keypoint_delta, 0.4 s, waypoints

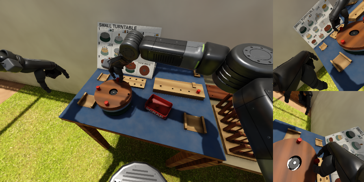R -104 349 388, 0 100 0, -76 0 65, 18, tips 15 23 124, 16 70 125, 6 43 74, -10 40 64, -22 39 58. L -356 313 323, 0 100 0, -39 0 -92, 56, tips 15 2 124, 15 -95 125, 6 -44 74, -10 -40 66, -21 -39 60. Base. Head 6 40. Camera 465, -1 76 65, 100 1 0

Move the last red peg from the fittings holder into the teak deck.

R524470498503501497497501504t500500500i500500500m500500501r500500501l501500502 L500500500501500504497500496t500500500i500500500m500500500r500500500l499500499 B500500500
